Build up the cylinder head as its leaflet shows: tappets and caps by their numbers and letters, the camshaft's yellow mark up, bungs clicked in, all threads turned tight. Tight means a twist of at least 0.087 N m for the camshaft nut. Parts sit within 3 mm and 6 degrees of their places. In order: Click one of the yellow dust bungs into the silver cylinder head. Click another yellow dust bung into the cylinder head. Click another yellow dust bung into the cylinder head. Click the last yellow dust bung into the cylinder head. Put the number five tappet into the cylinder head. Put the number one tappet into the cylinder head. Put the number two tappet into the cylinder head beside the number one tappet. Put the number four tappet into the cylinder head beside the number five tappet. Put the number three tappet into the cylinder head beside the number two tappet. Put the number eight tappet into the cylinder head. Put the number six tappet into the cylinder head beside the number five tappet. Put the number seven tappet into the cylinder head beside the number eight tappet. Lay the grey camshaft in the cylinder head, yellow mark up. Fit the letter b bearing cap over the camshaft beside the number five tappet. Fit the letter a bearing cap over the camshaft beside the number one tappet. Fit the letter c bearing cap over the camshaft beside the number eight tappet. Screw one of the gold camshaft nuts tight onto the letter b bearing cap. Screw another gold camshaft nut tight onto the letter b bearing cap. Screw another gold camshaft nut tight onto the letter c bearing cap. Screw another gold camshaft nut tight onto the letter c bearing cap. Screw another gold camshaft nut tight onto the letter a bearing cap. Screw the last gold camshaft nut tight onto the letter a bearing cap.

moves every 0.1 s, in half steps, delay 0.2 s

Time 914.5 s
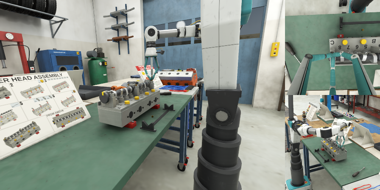C514 R516529490500600500412500452000t500496697i505503698m496504698e603451503

R502492497500374500500t500494502m495502501
R501496496501360498500i503502501e502506501
R499498497500356500500t500498501m498501501
R501496496502356501500e506500499
R501496496500356500500
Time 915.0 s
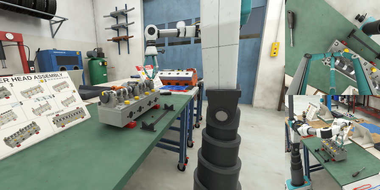C514 R516527490501600500468500405007t500490699i508505699m491505699e603452503

R501498496500356500500
R501498496500356500500
R501498498500356500500e507506500
R501498498502356501500
R499496497502356501500
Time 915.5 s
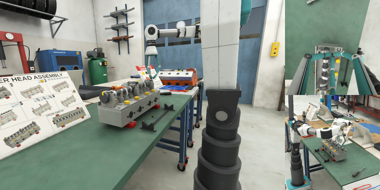C514 R516527490500600500568500426008t500489700i509505699m491506700e603453503

R501498496500356500500
R499498497500356500500e507504500
R501498498500356500500
R501498498500356500500
R501496496500356500500
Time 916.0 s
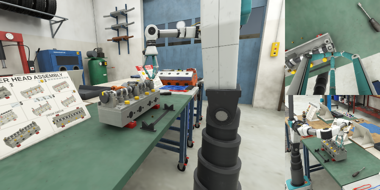C514 R516527490500600500597500524008t500489700i509505699m491506700e604454503

R499500497500356500500e504508501
R501508498500356500500
R501514498500364500500
R502512497500404500500
R501506496500450500500
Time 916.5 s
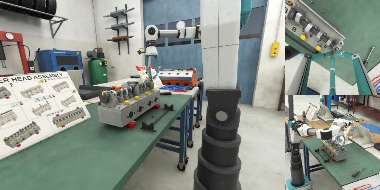C514 R516528490500600500526500597008t500489700i509505699m491506700e604455503

hold
hold
Ri502500501
Rt500504500m503498500
R501502498t500506500m505497500e506498499
R501506498t500501500e506498499
